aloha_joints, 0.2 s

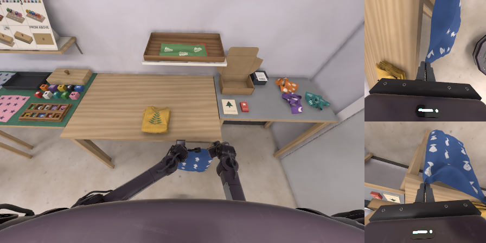R joints -14 -8 0 92 8 -47 148, 473 -191 875, 50 1 -87, -30 94 -17, 2. L joints 10 12 -56 79 15 -54 -46, 471 0 872, 50 -7 -86, -86 0 -50, 2. Torso joints 944. Base. Head 0 55. Camera 126 0 1644, 57 0 -82, 0 -100 0
[0.174, 0.201, -0.976, 1.385, 0.254, -0.951, -0.810, 0.02, -0.240, -0.148, 0.005, 1.605, 0.141, -0.828, 2.578, 0.02, 0.944, 0.000, 0.000, 0.000, 0.000, 0.960]

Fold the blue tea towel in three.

[0.176, 0.199, -0.974, 1.383, 0.252, -0.951, -0.810, 0.04, -0.236, -0.149, 0.009, 1.603, 0.144, -0.830, 2.579, 0.00, 0.944, 0.000, 0.000, 0.000, 0.000, 0.959]
